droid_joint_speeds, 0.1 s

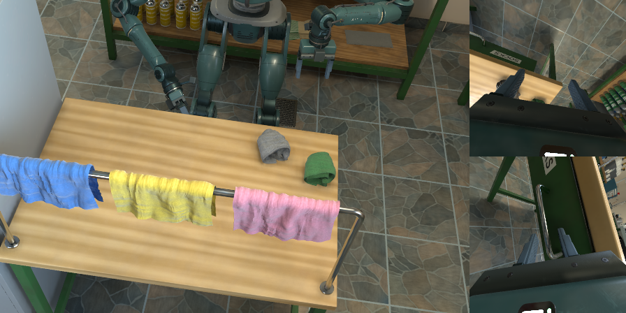R joints 15 49 -53 103 -156 12 -48, 468 -146 709, 67 57 -47, 57 0 82, 40. L joints 90 65 -80 127 87 -95 71, 389 252 950, 17 3 -99, -17 99 0, 88. Torso joints 335. Base. Camera 1755 58 2210, -61 -2 -79, -11 99 7

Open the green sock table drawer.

[0.01, -0.09, 0.03, -0.09, 0.17, 0.00, -0.22, 0.63, -0.01, 0.00, 0.00, 0.00, -0.01, 0.01, 0.00, 0.20, 0.003, 0.000, 0.000, 0.00]
